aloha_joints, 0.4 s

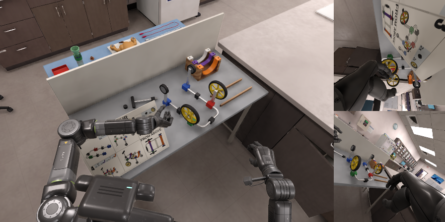R joints -15 61 44 121 75 -61 1, 410 -441 323, 47 8 -88, 87 16 47, 33, tips 15 23 124, 24 71 126, 6 71 125, -10 41 66, -21 39 60. L joints 83 23 -83 100 40 -62 -90, 586 -22 295, 98 -17 -6, 12 40 91, 32, tips 15 -23 125, 24 -70 125, 7 -71 126, -10 -40 66, -21 -39 59. Torso joints 389. Base. Camera -59 -124 1179, 59 9 -81, 19 -98 3
[1.440, 0.398, -1.448, 1.753, 0.704, -1.075, -1.578, 0.33, 0.015, -0.023, 0.125, 0.024, -0.070, 0.125, 0.007, -0.071, 0.126, -0.010, -0.040, 0.066, -0.021, -0.039, 0.059, -0.267, 1.056, 0.777, 2.118, 1.305, -1.062, 0.017, 0.34, 0.015, 0.023, 0.124, 0.024, 0.071, 0.126, 0.006, 0.071, 0.125, -0.010, 0.041, 0.066, -0.021, 0.039, 0.060, 0.389, 0.000, 0.000, 0.000]

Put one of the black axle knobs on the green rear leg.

[1.422, 0.472, -1.335, 1.841, 0.711, -1.191, -1.326, 0.33, 0.015, -0.024, 0.125, 0.024, -0.070, 0.125, 0.007, -0.071, 0.126, -0.010, -0.040, 0.066, -0.021, -0.039, 0.060, -0.267, 1.057, 0.777, 2.117, 1.304, -1.062, 0.017, 0.34, 0.015, 0.023, 0.125, 0.024, 0.071, 0.126, 0.006, 0.071, 0.125, -0.010, 0.041, 0.066, -0.021, 0.039, 0.060, 0.389, 0.000, 0.000, 0.000]
